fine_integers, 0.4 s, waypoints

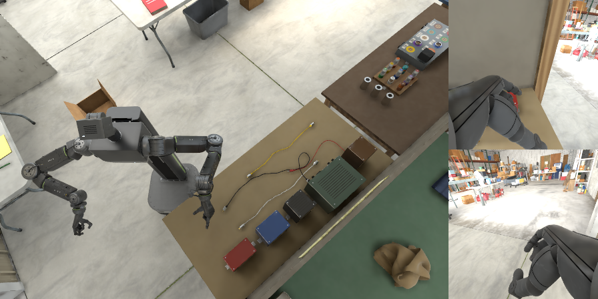R 503 -198 219, 51 50 -70, 70 -71 0, 20, tips 13 17 90, 14 62 92, 5 37 62, -8 33 56, -18 33 50. L 445 456 319, 51 -49 -71, -70 -72 0, 59, tips 13 10 103, 13 -88 104, 5 -36 62, -9 -33 56, -18 -33 50. Base. Camera 666 724 1674, -41 -11 -91, -4 99 -10
50260,-19843,21901,-24566,-10139,-10263,1964,1345,1718,9039,1399,6185,9154,508,3698,6232,-824,3345,5555,-1788,3292,5008,44544,45643,31875,24667,-10048,10257,5919,1280,974,10342,1294,-8771,10418,540,-3639,6233,-872,-3326,5576,-1787,-3309,4971,0,0,0

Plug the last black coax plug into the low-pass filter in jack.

50234,-19928,21898,-24560,-10131,-10271,1971,1302,1623,9032,1380,6209,9158,508,3629,6171,-827,3337,5551,-1729,3291,4943,39485,48859,24065,25371,-9429,9922,3193,1294,-897,9137,1293,-6737,9164,545,-3623,6287,-871,-3349,5546,-1757,-3318,4965,0,0,0
